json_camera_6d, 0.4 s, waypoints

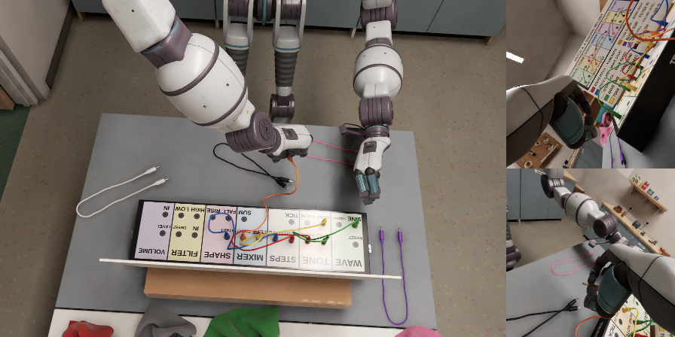R 97 -34 1181, 1 44 90, 94 -30 14, 0, tips 24 43 134, 29 66 136, 9 55 79. L 313 89 1146, 20 96 18, 42 -25 87, 0, tips 24 -46 133, 27 -71 135, 9 -54 93. Base. Camera 1194, 3 -43 -90
{"right": {"position": [0.097, -0.034, 1.181], "rotation": [-0.328, -0.849, 0.415, 0.945, -0.298, 0.136], "gripper": 0.000, "thumb": [0.024, 0.043, 0.134], "index": [0.029, 0.066, 0.136], "middle": [0.009, 0.055, 0.079]}, "left": {"position": [0.313, 0.089, 1.146], "rotation": [-0.885, 0.097, 0.456, 0.422, -0.248, 0.872], "gripper": 0.000, "thumb": [0.024, -0.046, 0.133], "index": [0.027, -0.071, 0.135], "middle": [0.009, -0.054, 0.093]}, "base": [0.000, 0.000, 0.000]}

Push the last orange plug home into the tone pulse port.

{"right": {"position": [0.084, -0.051, 1.227], "rotation": [-0.321, -0.919, 0.228, 0.944, -0.293, 0.150], "gripper": 0.001, "thumb": [0.025, 0.050, 0.130], "index": [0.029, 0.061, 0.133], "middle": [0.009, 0.056, 0.079]}, "left": {"position": [0.313, 0.089, 1.147], "rotation": [-0.885, 0.096, 0.456, 0.422, -0.250, 0.871], "gripper": 0.000, "thumb": [0.024, -0.045, 0.134], "index": [0.027, -0.071, 0.135], "middle": [0.009, -0.054, 0.093]}, "base": [0.000, 0.000, 0.000]}
